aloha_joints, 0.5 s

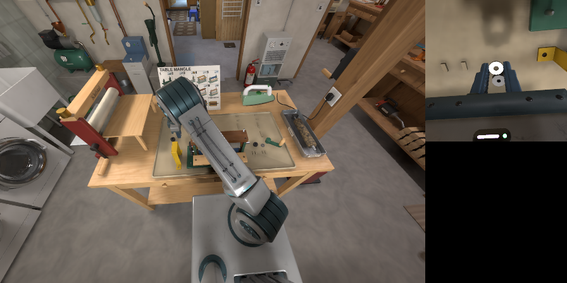R joints -43 50 -17 87 18 45 -71, 555 310 65, 1 0 -100, -100 0 -1, 23. Torso joints 599. Base. Camera -4 145 741, 59 -4 -81, -7 -100 0
[-0.750, 0.871, -0.291, 1.519, 0.314, 0.790, -1.235, 0.21, 0.599, 0.000, 0.000, 0.000]

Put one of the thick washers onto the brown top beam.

[-0.768, 0.844, -0.319, 1.516, 0.325, 0.828, -1.241, 0.00, 0.599, 0.000, 0.000, 0.000]
